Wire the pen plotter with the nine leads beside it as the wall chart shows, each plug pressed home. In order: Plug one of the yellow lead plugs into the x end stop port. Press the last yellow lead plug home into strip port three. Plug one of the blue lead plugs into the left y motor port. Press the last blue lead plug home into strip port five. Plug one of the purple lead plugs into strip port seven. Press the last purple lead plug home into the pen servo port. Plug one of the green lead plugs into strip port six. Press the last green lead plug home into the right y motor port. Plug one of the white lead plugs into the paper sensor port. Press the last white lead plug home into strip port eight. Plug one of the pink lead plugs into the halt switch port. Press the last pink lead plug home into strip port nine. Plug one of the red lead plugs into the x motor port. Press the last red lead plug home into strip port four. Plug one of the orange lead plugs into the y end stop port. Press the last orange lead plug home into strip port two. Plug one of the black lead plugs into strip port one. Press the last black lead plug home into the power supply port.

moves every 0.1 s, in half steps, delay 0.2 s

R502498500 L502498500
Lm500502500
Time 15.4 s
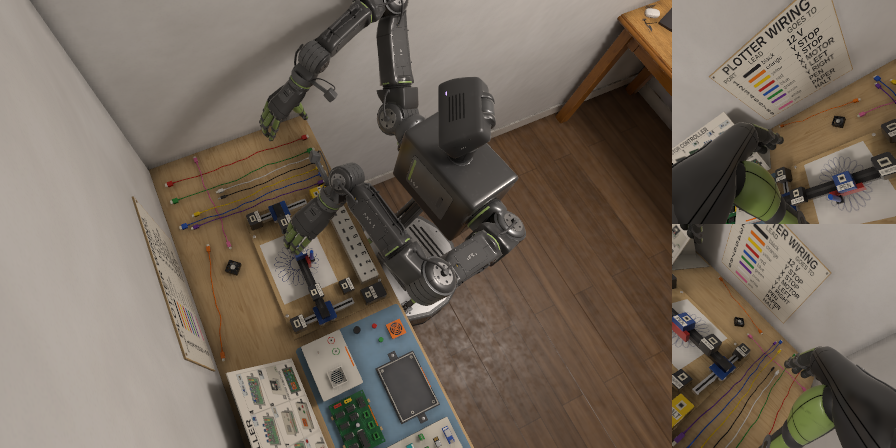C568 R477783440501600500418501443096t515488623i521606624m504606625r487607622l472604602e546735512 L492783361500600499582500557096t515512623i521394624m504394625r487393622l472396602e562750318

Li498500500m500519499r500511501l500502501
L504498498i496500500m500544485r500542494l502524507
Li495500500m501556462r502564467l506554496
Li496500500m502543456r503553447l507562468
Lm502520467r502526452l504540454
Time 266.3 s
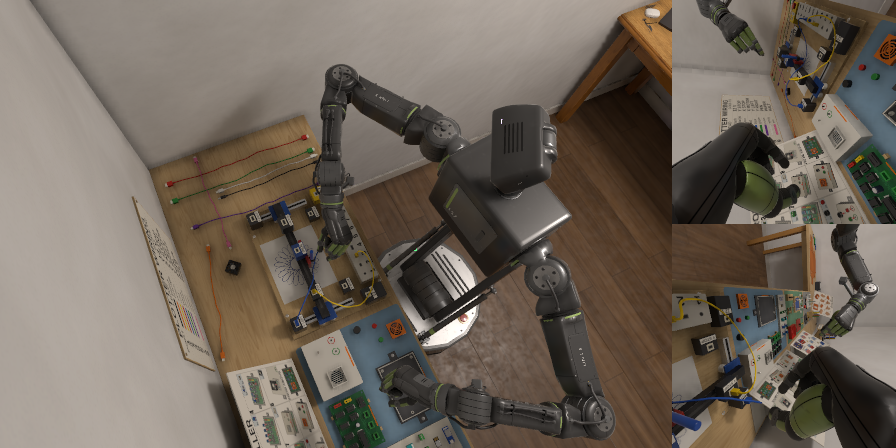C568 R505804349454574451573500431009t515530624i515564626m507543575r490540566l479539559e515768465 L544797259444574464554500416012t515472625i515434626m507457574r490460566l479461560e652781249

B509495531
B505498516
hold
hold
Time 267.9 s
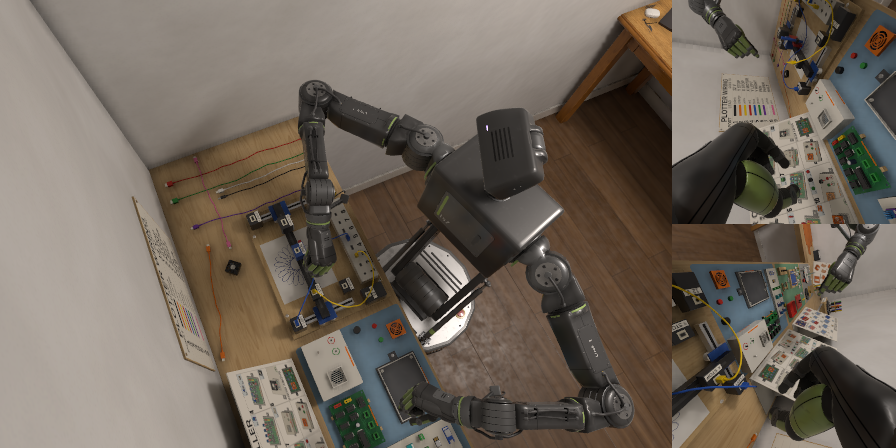C568 R494801341453583470553500415009t515530624i515564626m506543575r490540566l479539559e497765450 L554797251448574457564500423012t515472625i515434626m507457574r490460566l479461560e663781255

R452486525506552480500
R452486525504554480500
R450486527502554480500e500486498
R450488527500552480500
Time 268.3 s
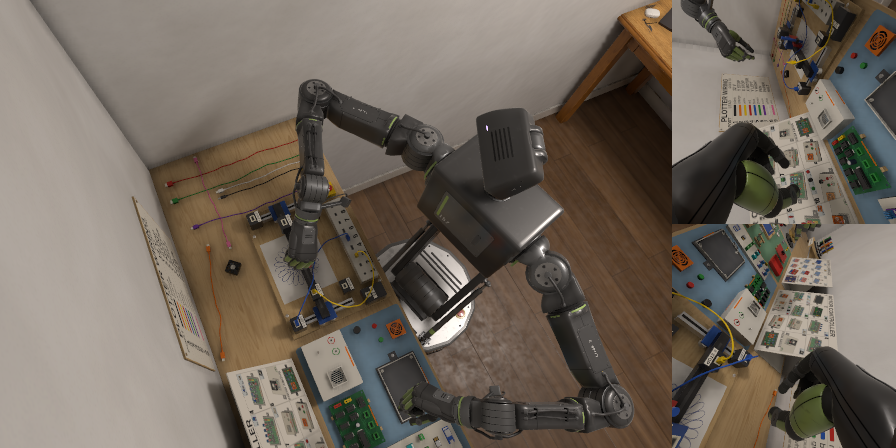C568 R484799347459591492517499401009t515530624i515564626m506543575r490540566l479539559e497764449 L553797251448574457563500423012t515472625i515434626m507457574r490460566l479461560e663781255

R450490529498552480500
R452490529496554480500 L502496502
R450490529496554480500
R448490531494552482500
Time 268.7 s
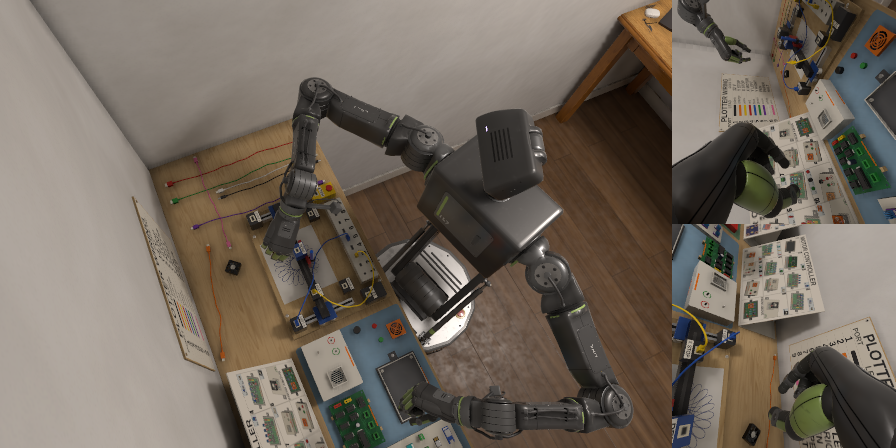C568 R473797353473596506478499403009t515530624i515564626m507543575r490540566l479539559e497762449 L554797251448574457564500423012t515472625i515434626m507457574r490460566l479461560e663781255

R450490531490552482500
R453492533488552484500
R451494533488554484500
R451496533486554486500
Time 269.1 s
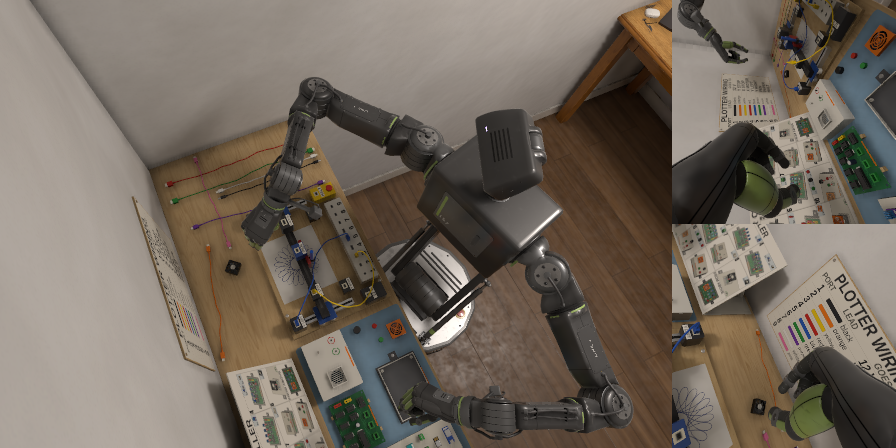C568 R463795359490599507441500419009t515530624i515564626m507543575r490540566l479539559e497762449 L554797251448574457564500423012t515472625i515434626m507457574r490460566l479461560e663781255

R453496533484552488500
R453496535482552490500e504498508
R453496535482552490500e504496508
R455496535480552492500
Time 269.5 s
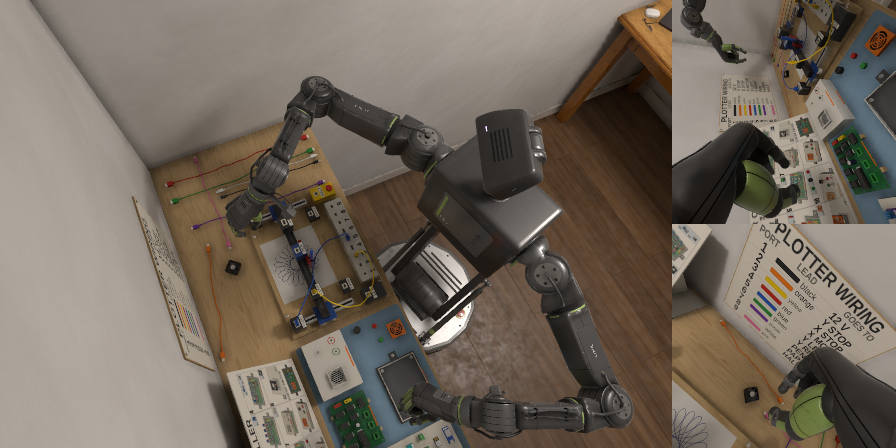C568 R452795366501600498415500448009t515530624i515564626m506543575r490540566l479539559e498763451 L554797251448574457564500423012t515472625i515434626m507457574r490460566l479461560e663781255

R457500535480554494500
R457500535480554498500
R457502535480552500500
R457504535480552500500
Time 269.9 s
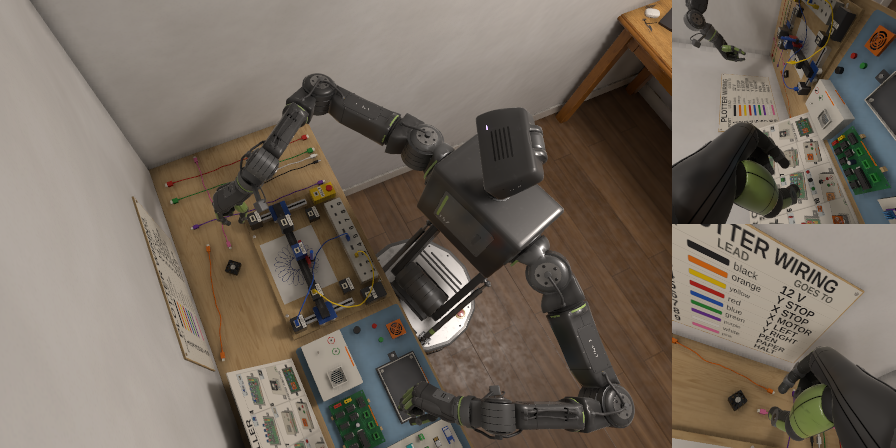C568 R442795372503598482401500485009t515530624i515564626m507543575r490540566l479539559e499763453 L554797251448574457563500423012t515472625i515434626m507457574r490460566l479461560e663780255

R459506533480554502500
R459508533480554504500
R459512533480554506500
R460520531482552508500
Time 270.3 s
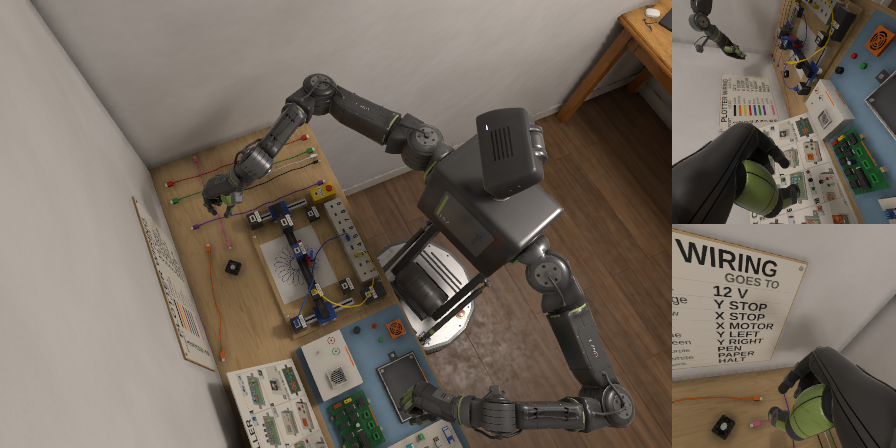C568 R432796379492595468403500524009t515530624i515564626m506543575r490540566l479539559e500764454 L554797251448574457564500423012t515472625i515434626m507457574r490460566l479461560e663780255

R462526529482552510500e492506490
R462536531482552512500e490506488
R462546529484552514500
R462562527486552514500
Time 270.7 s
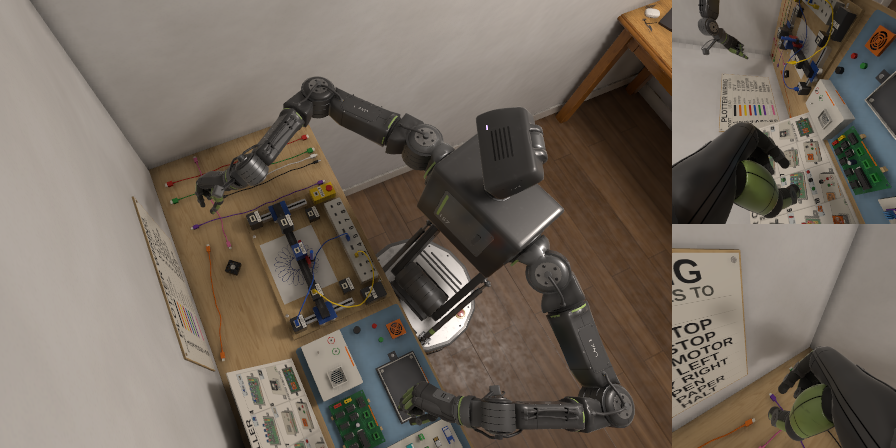C568 R422801385473589462420500559009t515530624i515564626m506543575r490540566l479539559e499766453 L553797251448574457564500423012t515472625i515434626m507457574r490460566l479461560e663780255

R466576525488548514500
R470592520492542514500
R476602516494534512500
R484602510494524510500
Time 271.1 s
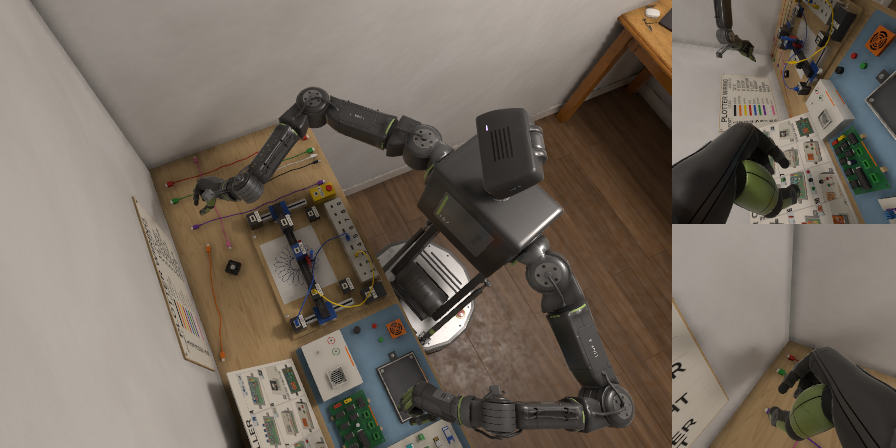C568 R413816391451581468446500584009t515530624i515564626m506543575r490540566l479539559e496770447 L553797251448574457564500423012t515472625i515434626m507457574r490460566l479461560e663781255

R490594508496516506500e489534460
R494580506498510504500
R498568504500506502500
R502556502
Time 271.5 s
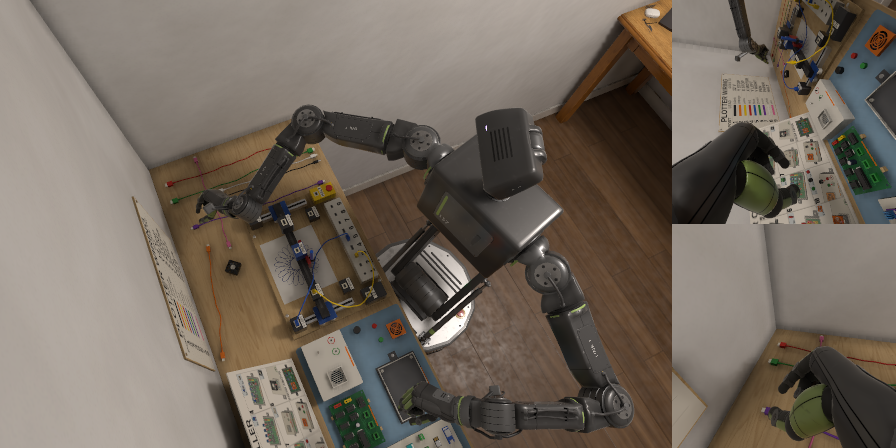C568 R409838393442577475460500592009t515530624i515564626m506543575r490540566l479539559e494779439 L553797251448574457564500423012t515472625i515434626m507457574r490460566l479461560e663781255

R502540500
R502520500
hold
hold
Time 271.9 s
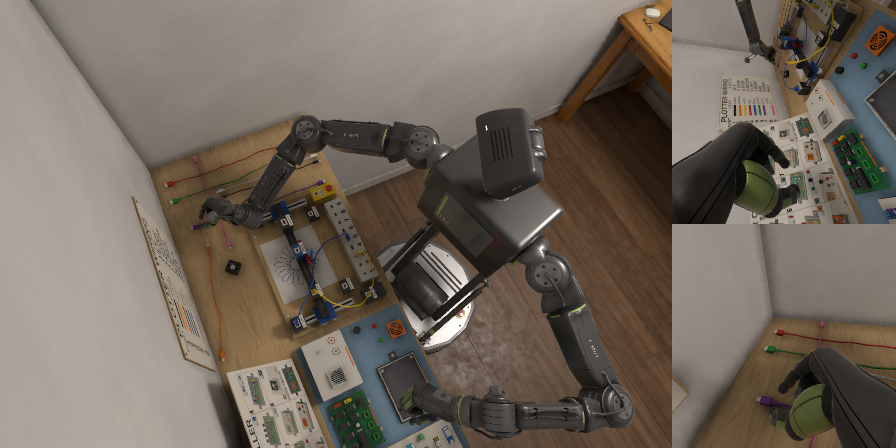C568 R408849393441577476462500592009t515530624i515564626m506543575r490540566l479539559e494784435 L553797251448574457564500423012t515472625i515434626m507457574r490460566l479461560e663780255

hold
hold
hold
R502496500
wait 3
R496502500
R488508500500496502500
